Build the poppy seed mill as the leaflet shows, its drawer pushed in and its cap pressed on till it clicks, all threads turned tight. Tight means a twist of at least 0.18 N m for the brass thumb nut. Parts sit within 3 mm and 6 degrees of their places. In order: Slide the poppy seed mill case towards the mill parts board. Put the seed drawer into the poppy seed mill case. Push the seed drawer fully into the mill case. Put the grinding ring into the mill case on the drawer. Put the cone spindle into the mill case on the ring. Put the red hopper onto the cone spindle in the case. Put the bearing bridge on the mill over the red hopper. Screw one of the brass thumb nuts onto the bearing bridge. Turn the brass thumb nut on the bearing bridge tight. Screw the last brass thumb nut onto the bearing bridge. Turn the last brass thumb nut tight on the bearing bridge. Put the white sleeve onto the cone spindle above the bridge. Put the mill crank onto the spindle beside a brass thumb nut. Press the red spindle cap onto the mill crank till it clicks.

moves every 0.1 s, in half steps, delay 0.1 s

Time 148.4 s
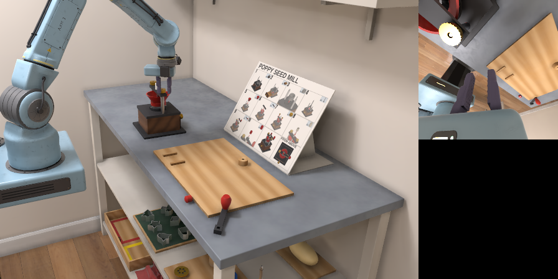C524 R466617606500600501599500488025e408518575

R537524376502504502500
R539528374504504499500
R539526376504504499500e543504442
R538526372502504502500
R539528376502504502505
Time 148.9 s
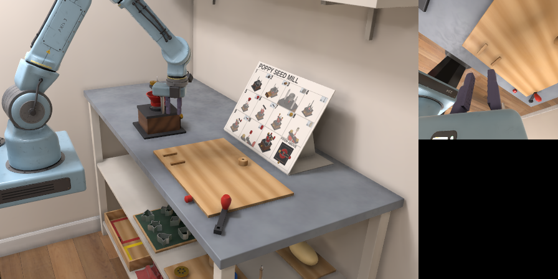C524 R477624572500600505599501485025e418518560

R537528378504504501500
R537528378504504501500
R539528376504504499500
R539530378502504500500
R537530376502504502500
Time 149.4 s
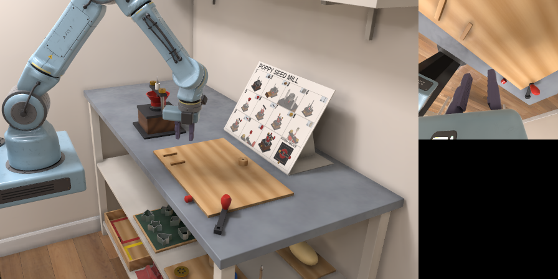C524 R488632538499600508598503482030e432523544

R537530374504504501500
R537530376
R539532374502504500500
R539534376502504500500
R537536378502502500500e534562415
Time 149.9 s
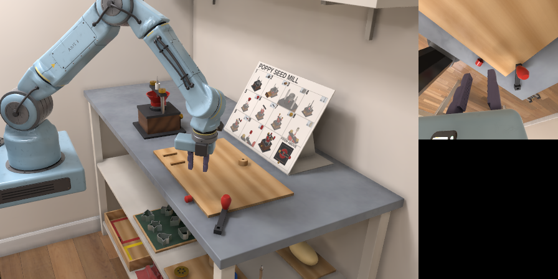C524 R499640504498599511598505479030e446535525

R538536382
R535534391
R529532408
R521532429
R513526460
